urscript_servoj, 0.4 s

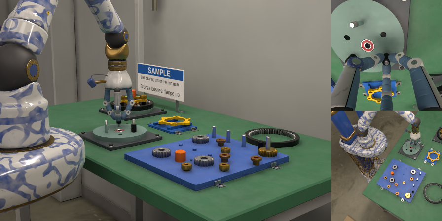R joints -29 33 -5 105 4 42 -31, 471 195 881, 0 0 -100, 60 80 0, 11, tips 0 -14 146, 10 6 146, -12 7 146. Torso joints 526. Base. Camera -350 -1003 1223, 63 74 -22, 76 -65 0
servoj([-0.5097, 0.5743, -0.0859, 1.8412, 0.0706, 0.7317, -0.5382])
rq_move(236)
set_thumb([0.000, -0.014, 0.146])
set_index([0.010, 0.006, 0.146])
set_middle([-0.012, 0.007, 0.146])
set_torso([0.526])
set_base([0.000, 0.000, 0.0000])

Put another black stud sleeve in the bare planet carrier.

servoj([-0.5071, 0.5956, -0.0825, 1.8452, 0.0722, 0.7044, -0.5394])
rq_move(255)
set_thumb([0.000, -0.005, 0.142])
set_index([-0.002, 0.000, 0.139])
set_middle([0.001, -0.001, 0.139])
set_base([0.000, 0.000, -0.0001])
